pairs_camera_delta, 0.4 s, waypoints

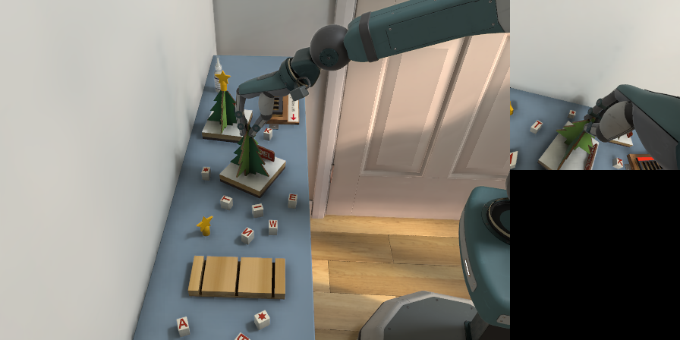R -13 -83 871, -20 81 56, -86 -42 30, 0, tips 16 38 124, 25 52 125, 6 52 125. Base. Camera 660, -1 -74 -67

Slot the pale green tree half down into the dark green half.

position x=+0 y=+1 z=+1 grip=+29 thumb thumb_x=-1 thumb_y=-16 thumb_z=+0 index index_x=+0 index_y=+17 index_z=+0 middle middle_x=+1 middle_y=+18 middle_z=+0 | base forward=+0 left=+0 turn_left=+0.0
